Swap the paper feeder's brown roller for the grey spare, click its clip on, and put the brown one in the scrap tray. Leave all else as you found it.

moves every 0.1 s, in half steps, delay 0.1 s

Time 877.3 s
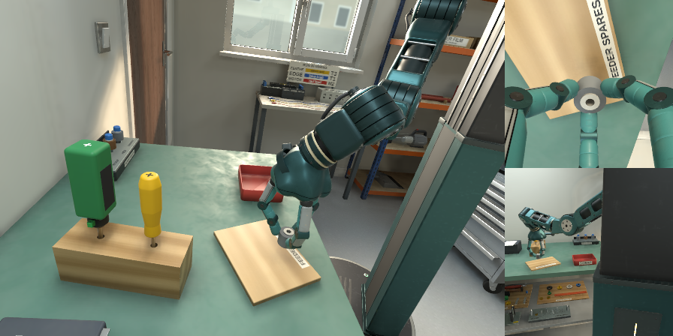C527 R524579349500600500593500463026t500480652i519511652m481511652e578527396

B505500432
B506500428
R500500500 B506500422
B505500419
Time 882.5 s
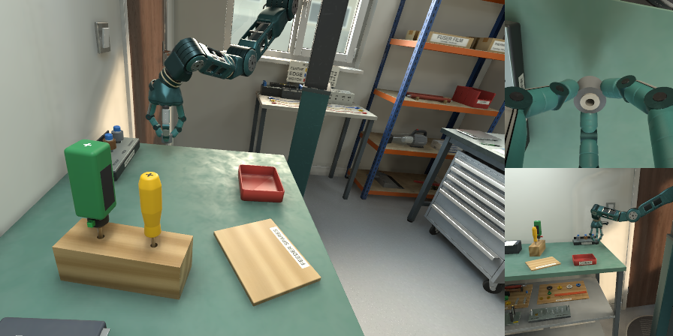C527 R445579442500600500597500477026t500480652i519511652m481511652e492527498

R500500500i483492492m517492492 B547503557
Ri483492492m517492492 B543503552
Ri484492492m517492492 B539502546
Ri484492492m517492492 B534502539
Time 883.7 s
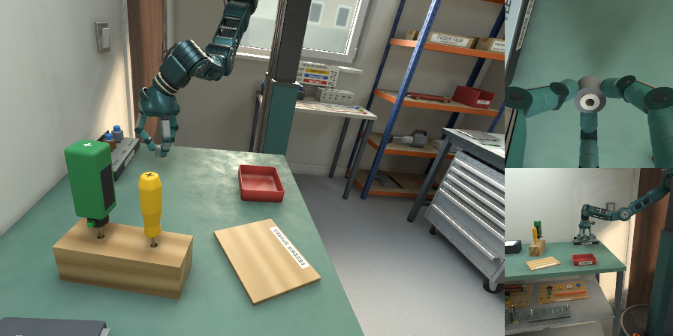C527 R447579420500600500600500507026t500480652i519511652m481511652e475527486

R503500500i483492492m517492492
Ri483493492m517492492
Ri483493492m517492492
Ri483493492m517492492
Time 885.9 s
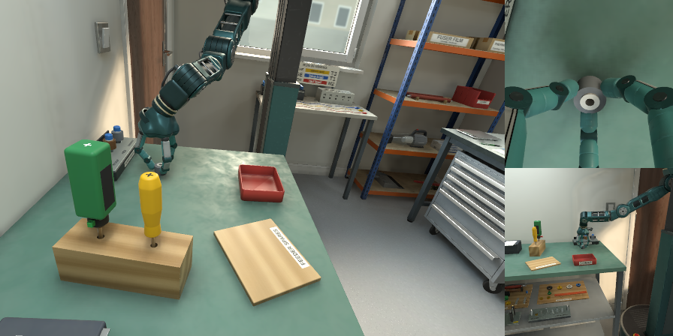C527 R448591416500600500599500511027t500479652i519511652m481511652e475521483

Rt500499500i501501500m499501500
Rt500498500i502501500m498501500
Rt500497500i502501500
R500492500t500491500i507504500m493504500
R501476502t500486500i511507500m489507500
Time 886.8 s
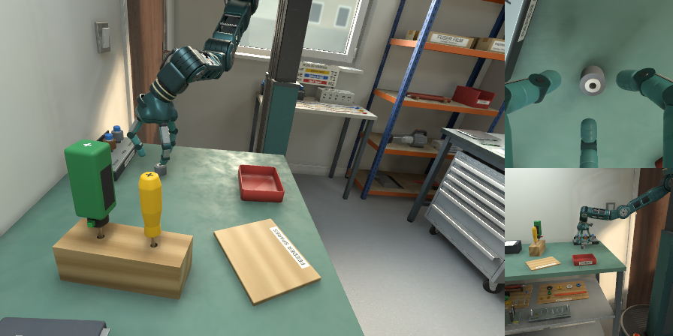C527 R447582417500600500599500511062t500461652i534520653m466520653e474523484

R433438514
R415452518500500500500
R404466519
R399478520
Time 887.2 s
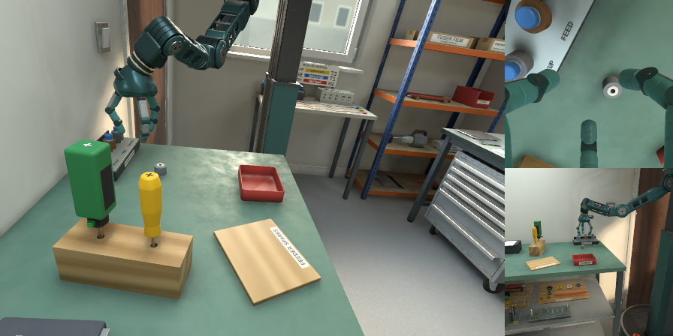C527 R431568420500600500599500511066t500459652i536521653m464521653e467522485

R409490520
R425498518
R449508512
R474516505
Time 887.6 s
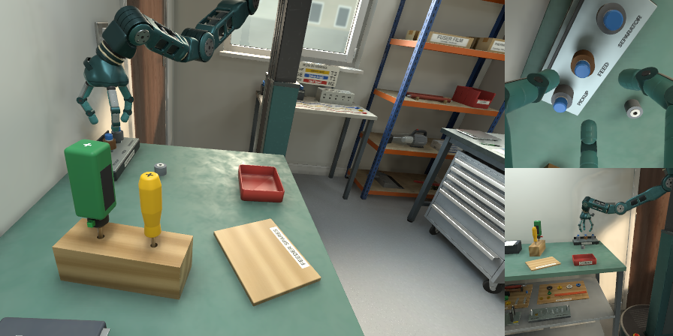C527 R413567424500600500599500511066t500459652i536521653m464521653e457519486

R491518502
hold
R500504500
hold
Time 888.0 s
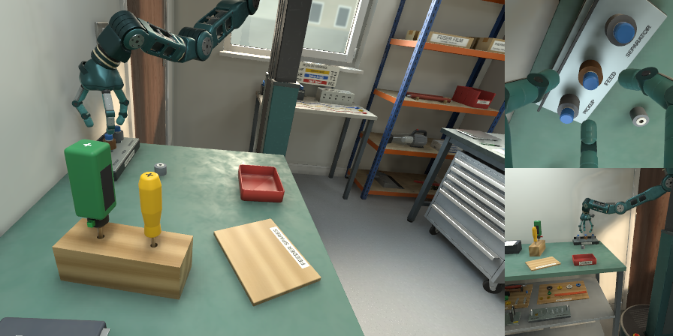C527 R411569424500600500599500511066t500459652i536521653m464521653e455518487

hold
R500512503t500505500i495497500m505497500
R501526504t500511500i490494500m510494500
R501534504t500512500i490494500m511494500
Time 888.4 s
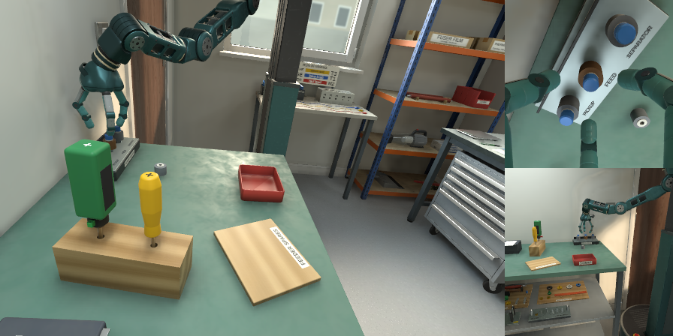C527 R411571425500600500599500511061t500462652i534519653m466519653e455518487

R498530501t500512500i489494500m511494500
R498524501t500512500i489494500m511494500
R500514500t500512500i489494500m511494500
Rt500512500i489494500m511494500
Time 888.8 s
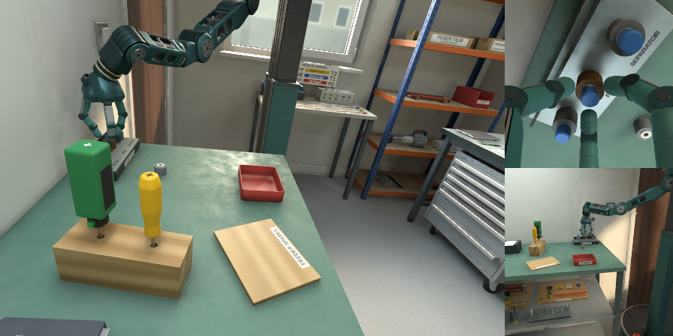C527 R410577425500600500599500511030t500477652i521512653m480512653e455520487

Rt500503499i496498498m504498498
R500500500t500511495i485491492m515491492
Rt500520489i474485482m526485482
Rt500526484i467481474m534481474
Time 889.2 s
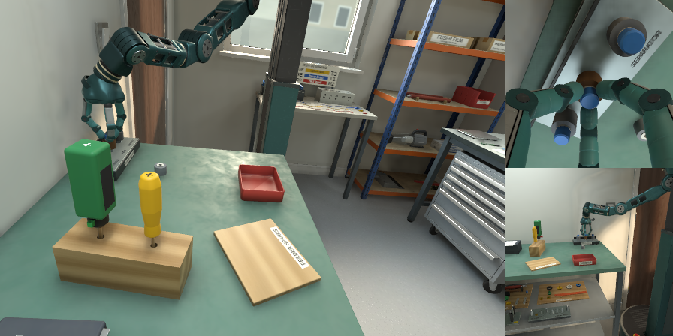C527 R411578425500600500599500511016t500485651i515509652m485509652e455520487

hold
R500498500t500524485
hold
hold
hold
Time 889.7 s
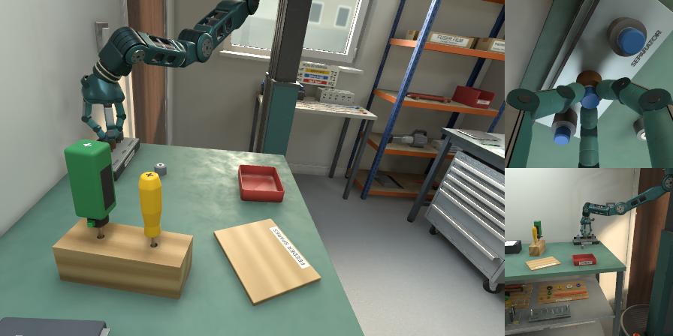C527 R411577425500600500599500511016t500487651i515509652m485509653e455519487

hold
R501494502
R501490502
R500486500
R500482500
R501478502
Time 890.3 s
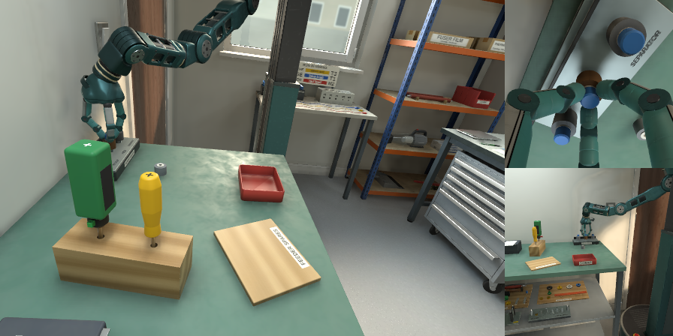C527 R411577425501600500599499511015t500487651i515509652m485509653e455520488

R501476502
R500472500
R501470502
R508482507
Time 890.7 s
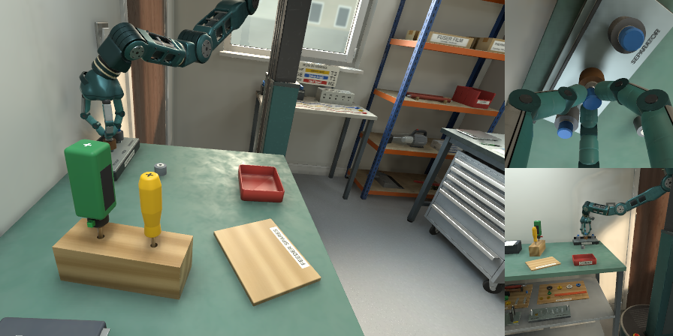C527 R410574424500600499599500511011t500489650i513508652m487507652e455519487

R511484504
R526488505
R550496512
R576506519
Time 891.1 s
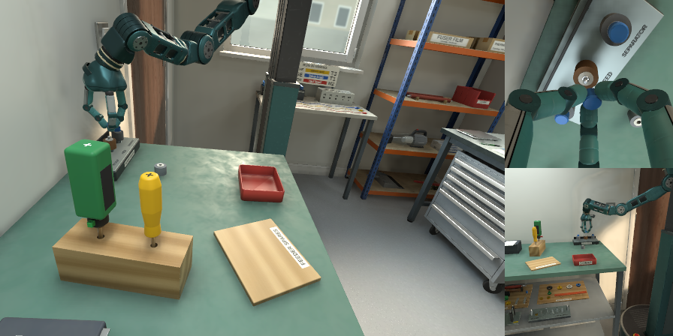C527 R413570425500600499599500511011t500489650i514508652m487507652e457521488

R593518522
R592536520
R579552517
R558568513
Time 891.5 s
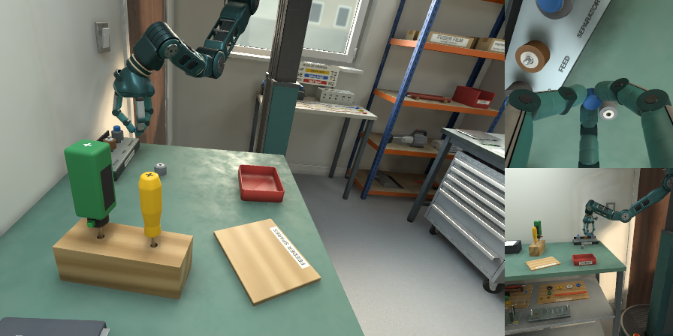C527 R431573429499600499599501511011t500489650i514508652m487507652e467533493

R540576509
R523570507
R512558503
R503540500
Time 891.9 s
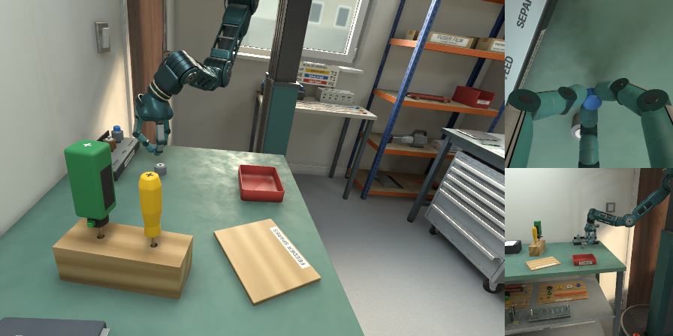C527 R440588431500600500599500511011t500489650i514508652m487507652e472539497

R500524500
R500512500
hold
hold
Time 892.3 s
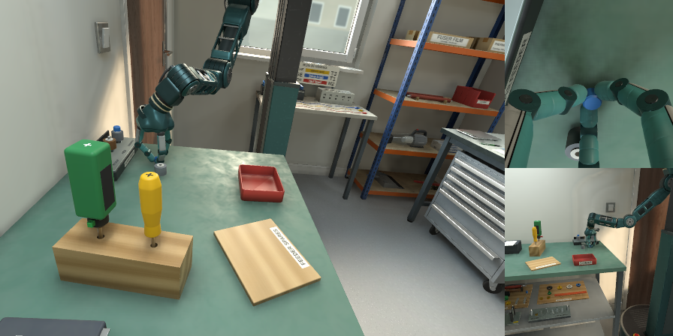C527 R441594431500600500599500511011t500489650i514508652m487507652e473539498

Ri468481475m531483476
Rt500516491i475485483m524486483
R498500501t500506497i491495495m509495495
R498502501t500499500i501500500m499500500
Rt500499500
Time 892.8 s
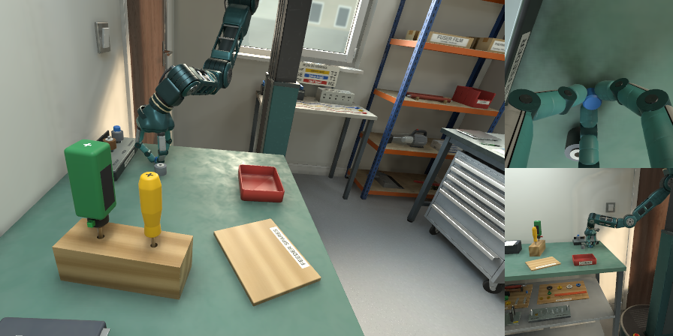C527 R441594432500600500599500511012t500489650i514508652m487508652e473540498

R500502500t500498500i501501500m499501500
Rt500498500i501501500m499501500
R502500499t500494500i505503500m494503500
R500486500t500486501i511506500m488507500
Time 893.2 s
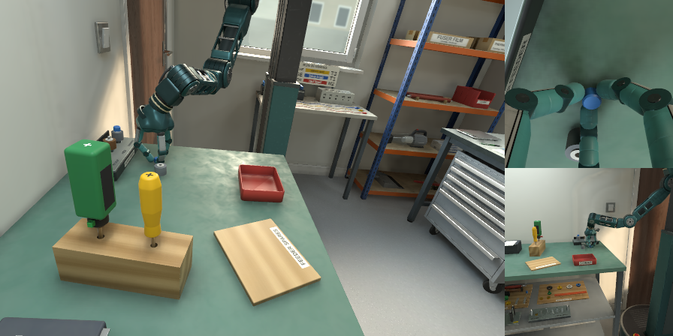C527 R440594432500600500599500511016t500486650i516509652m485508652e473540498

R499470498t500482502i518510500m481511500
R493448498t500480502i517510500m483510500
R486432498t500481501i516509500m485509500
R471430495
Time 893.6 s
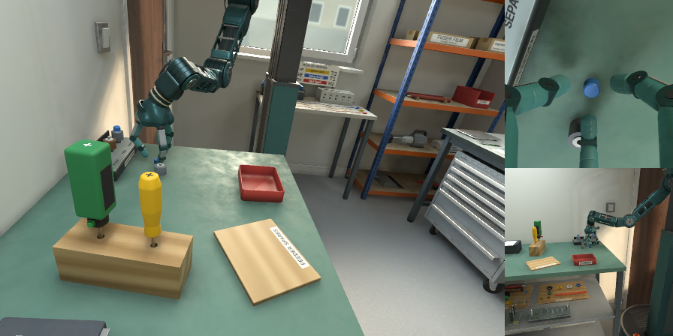C527 R440588431500600500599500511053t500467652i531518652m469518652e472539497

R457434490i505503500
R439446487t500497500
R424456483t500499500
R417470481
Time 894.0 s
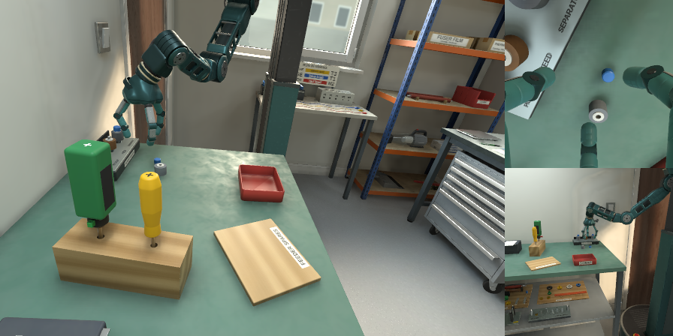C527 R431575430500600500599500511075t500454653i540523652m461523652e467533493

R418482483
R431496486
R449504489
R471512492
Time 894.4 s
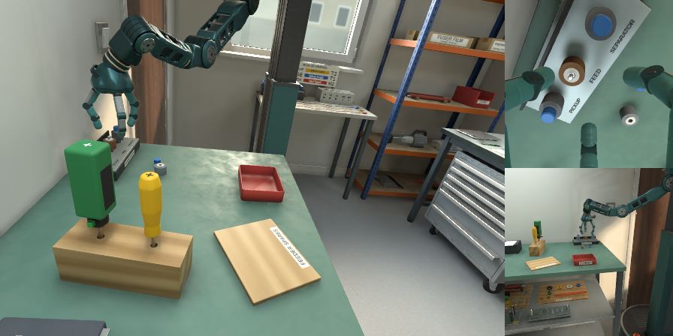C527 R415571426500600500599500511075t500454653i540523652m460523652e457522488

R489518496
R497514500
hold
hold
